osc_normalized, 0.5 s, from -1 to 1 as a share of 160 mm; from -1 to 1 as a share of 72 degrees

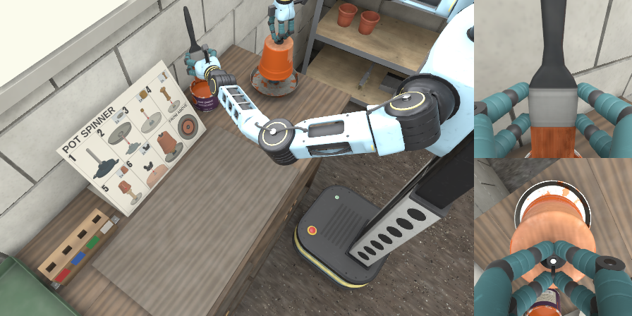R 591 -60 234, -1 0 -100, -91 41 1, 0, tips 18 -6 131, 19 8 131, -19 7 130, -19 -7 130. L 762 188 203, 90 -37 -25, -38 -92 0, 44, tips 19 30 131, 19 -30 131, -19 -30 130, -19 30 131. Base. Camera 83 757 935, 35 -40 -85, -76 -65 -1

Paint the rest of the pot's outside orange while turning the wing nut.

[0.000, 0.000, 0.000, 0.000, 0.000, 0.000, 1.00, 0.000, 0.000, 0.000, 0.000, 0.000, 0.000, 0.000, 0.000, 0.000, 0.000, 0.000, 0.000, -0.065, 0.016, -0.293, 0.000, 0.000, 0.000, 0.47, 0.000, 0.000, 0.000, 0.000, 0.000, 0.000, 0.000, 0.000, 0.000, 0.000, 0.000, 0.000, 0.000, 0.000, 0.000]
